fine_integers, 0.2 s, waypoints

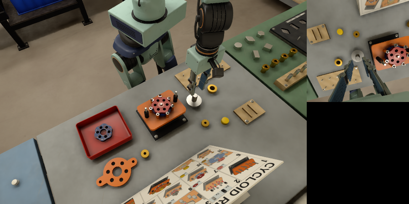R 377 -119 112, 0 0 -100, -27 -96 0, 34. Base. Camera 566 -515 682, -39 36 -85, 73 69 -4
37656,-11870,11222,31103,-4232,18,3441,0,0,0

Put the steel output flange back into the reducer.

37655,-11869,10322,31164,-4219,95,3441,-4,1,0
